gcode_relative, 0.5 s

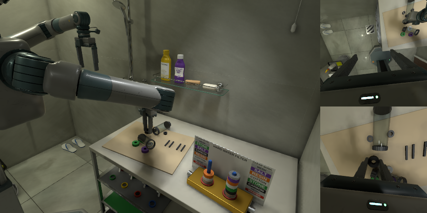R 627 -223 57, 1 0 -100, -25 -97 0, 40. L 491 104 445, 0 0 -100, 0 -100 0, 128. Base. Camera -158 -860 678, 75 52 -41, 57 -82 1

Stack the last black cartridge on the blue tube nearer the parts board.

T1 G91 G1 X-56.4 Y-82.3 Z54.1 A0.0 B-0.2 C1.6 S37.8
T2 G91 G1 X-0.3 Y-0.2 Z0.1
